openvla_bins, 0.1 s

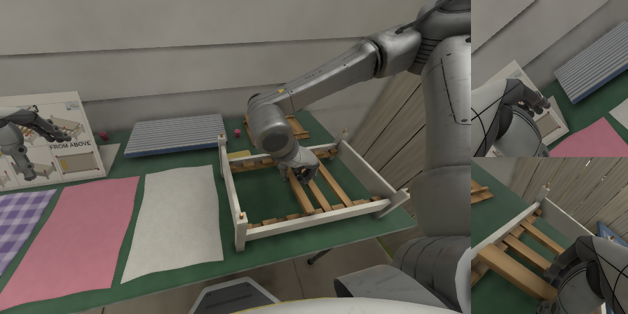R 171 60 508, 0 69 72, 98 -15 15, 19, tips 15 31 134, 25 66 136, 7 67 135, -11 66 131. L -436 -7 389, 0 69 72, 21 70 -68, 104, tips 9 10 133, 25 -112 135, 6 -113 135, -11 -113 131. Base. Head -12 46. Camera 508, 0 -69 -72

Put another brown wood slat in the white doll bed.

128 130 130 128 128 128 11 128 128 128 128 128 128 128 128 128 128 128 128 128 128 128 128 128 128 255 128 128 128 128 128 128 128 128 128 128 128 128 128 128 128 128 128
